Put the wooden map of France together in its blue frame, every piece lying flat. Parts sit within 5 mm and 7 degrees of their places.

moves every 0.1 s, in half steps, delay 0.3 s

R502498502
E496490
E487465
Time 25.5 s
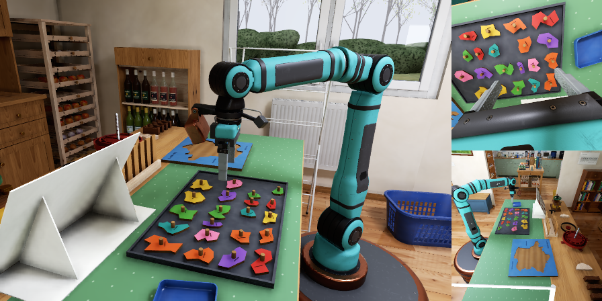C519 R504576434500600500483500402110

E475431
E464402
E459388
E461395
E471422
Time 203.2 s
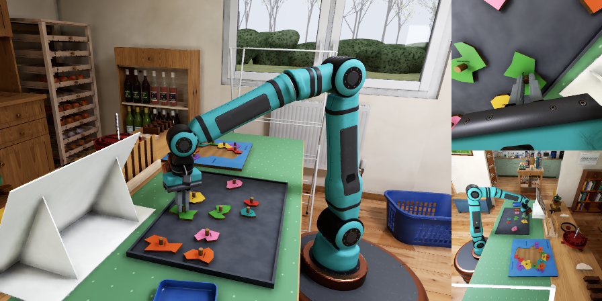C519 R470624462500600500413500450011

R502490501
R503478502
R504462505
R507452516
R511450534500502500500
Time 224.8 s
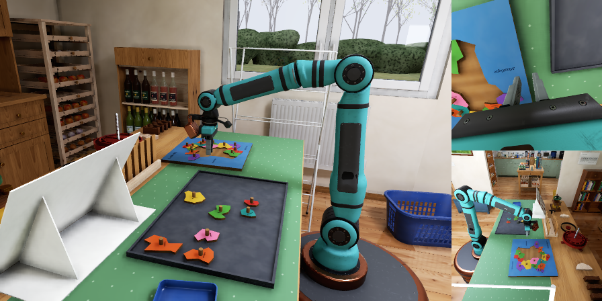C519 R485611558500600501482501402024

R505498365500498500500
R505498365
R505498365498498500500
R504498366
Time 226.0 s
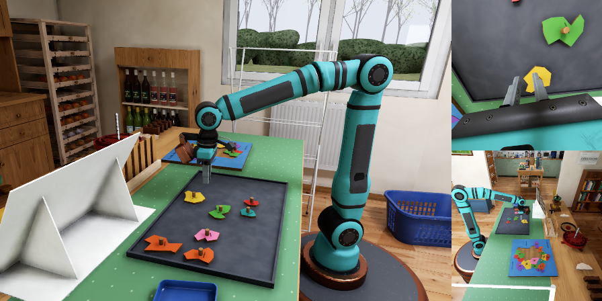C519 R487611487500600501485501401024

R503498366
R503498366498498500500
R503498364
R503498364
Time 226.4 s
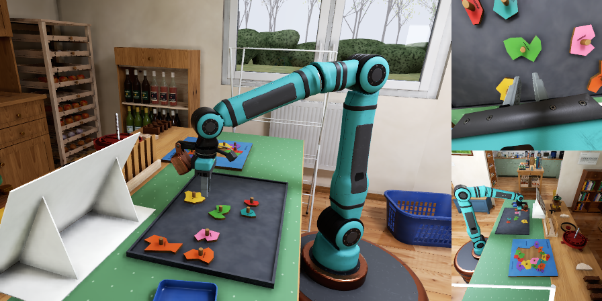C519 R488611464500600501486501401024

R504498364
R505498368
R504500380498498500500
R502504395
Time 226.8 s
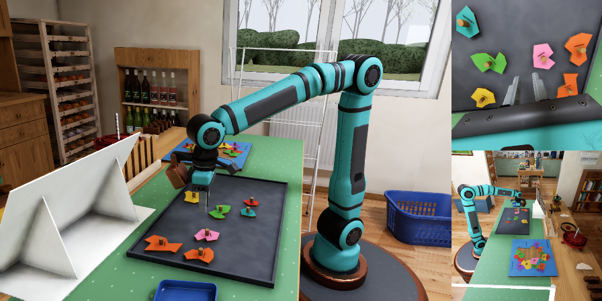C519 R488611440500600501487501401024

R502508419
R500512439
R502514464
R502516480
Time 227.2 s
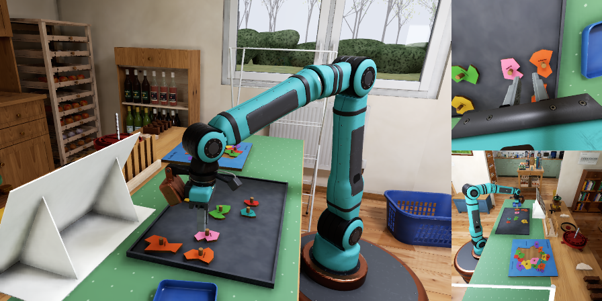C519 R489612419499600501488500401024

R503514492
R502510498
R502504500500500500500
hold
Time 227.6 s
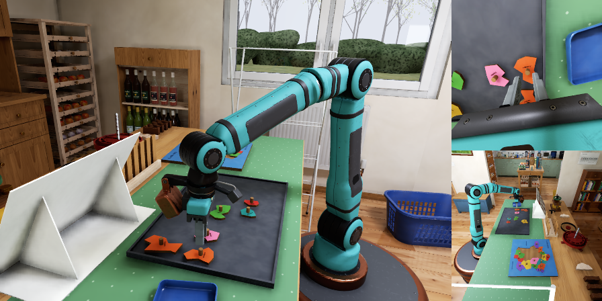C519 R489615410500600500488500401024

hold
hold
hold
hold
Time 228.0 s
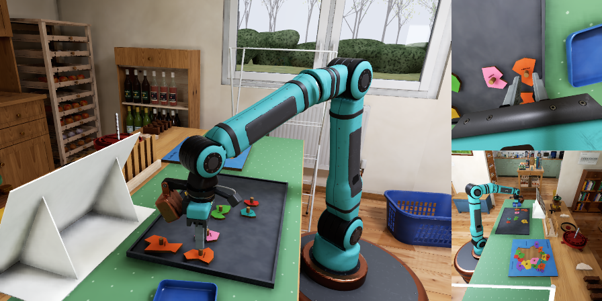C519 R489616410500600500488500401024

R500498504
R501498506
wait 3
R502510502
R502522502
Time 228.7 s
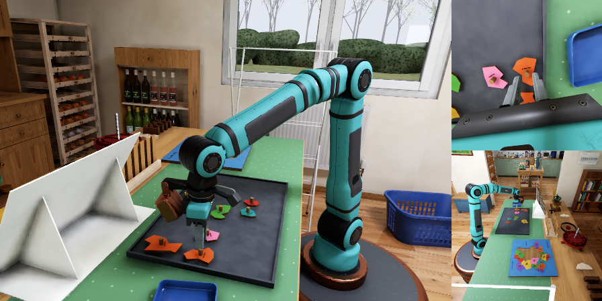C519 R489616410500600500488500401024

R502532502
R502530502
R502526502
R502518502
R502510502
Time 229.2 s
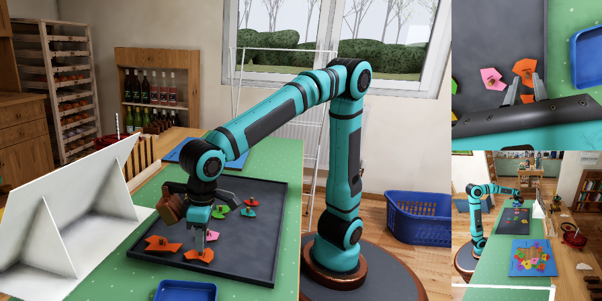C519 R489620410500600500488500401024

hold
hold
hold
R502498500500500500476
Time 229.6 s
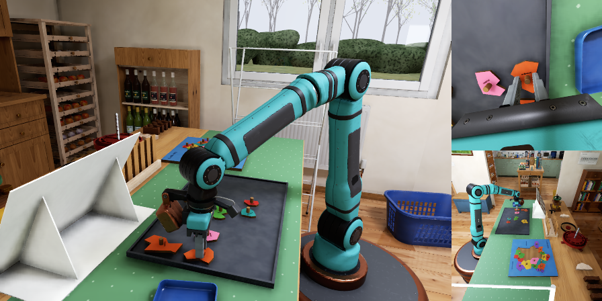C519 R489624410500600500488500401024

hold
hold
hold
R502496502
R500492502
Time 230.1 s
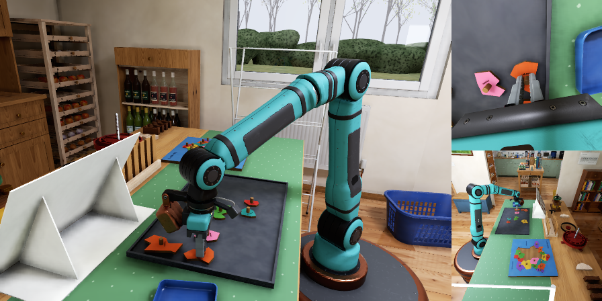C519 R489624410500600500488500401011

R500484502
R502468504
R503456510
R503450526
R504452546
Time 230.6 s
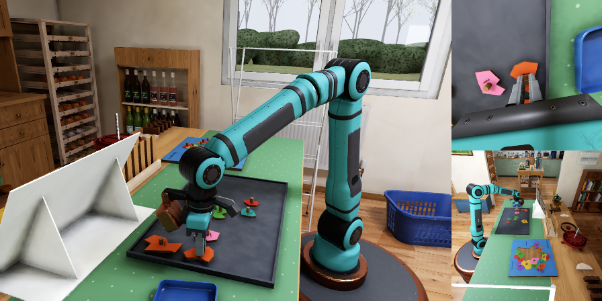C519 R488623410500600500488500401010

R505458574
R506466598
R507476618500502500500
R506484630
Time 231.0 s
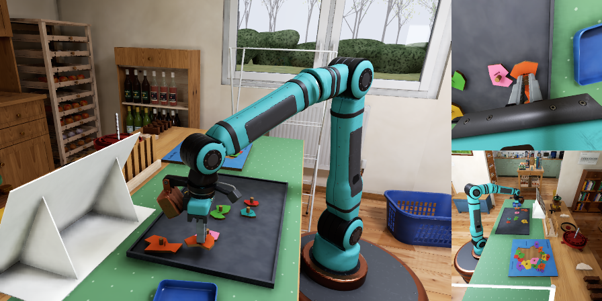C519 R489615415500600500488500401010

R507492636
R508496636
R508496636502502500500
R508496638
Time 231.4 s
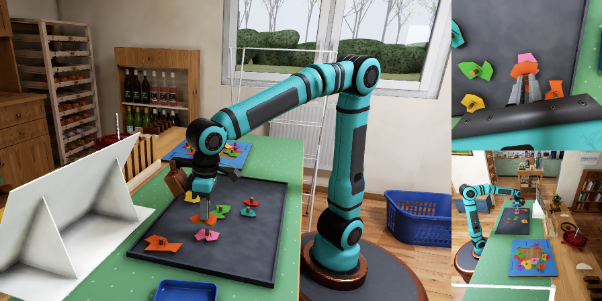C519 R490611435500600499487499401010

R507498638
R507498638502502502500
R506498639
R506498639
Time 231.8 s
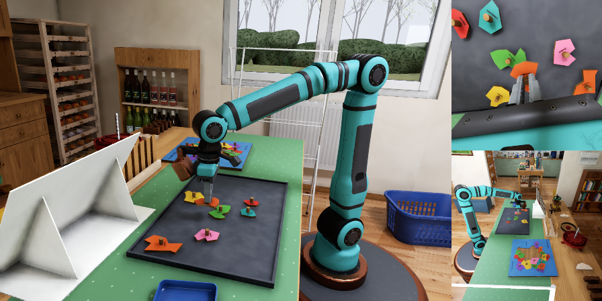C519 R491611459500600500486500401010

R506498637
R506498637502502500500
R506496637
R507498639
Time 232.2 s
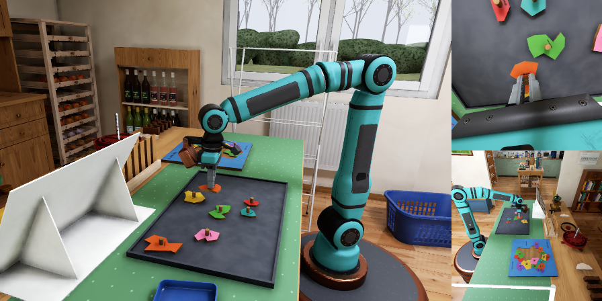C519 R491611483500600500485500401010

R508498638502502500500
R508498637
R506498637
R505498637
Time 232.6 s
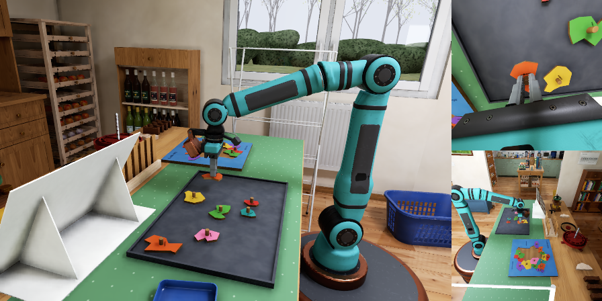C519 R492611507500600500484500401010

R505498639502502500500
R505498637
R507498637
R506498637502502500500
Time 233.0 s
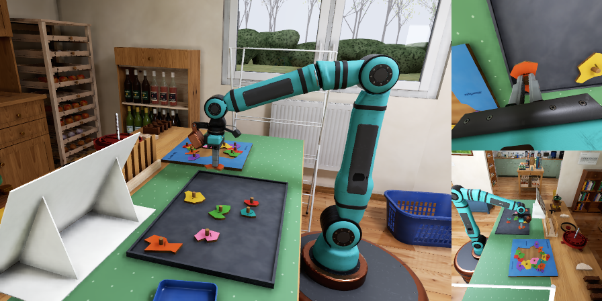C519 R493611530500600500483500401010

R506498637
R506500637
R507500637
R507498637502502500500
